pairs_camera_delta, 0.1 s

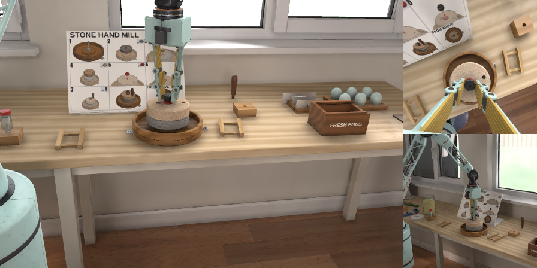R -107 -132 1301, -4 90 43, 94 18 -30, 33. Base. Camera 586, 4 -90 -43

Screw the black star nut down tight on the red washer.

grip=+15 | base forward=+0 left=+0 turn_left=+0.0
